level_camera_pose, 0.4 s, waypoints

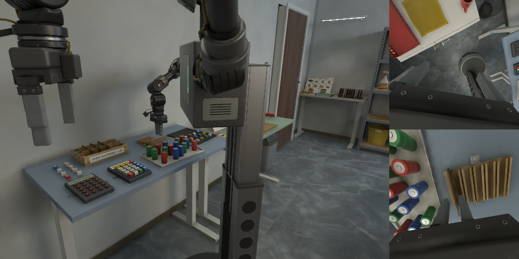R -218 455 1392, 0 100 0, -75 0 66, 22. L -226 110 375, 0 100 0, -18 0 98, 110. Base. Camera 545, 0 30 96, 100 -1 0
R446614598500600500425500566022 L443528344500600500482500598110 B500500500

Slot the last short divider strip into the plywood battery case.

R446624598
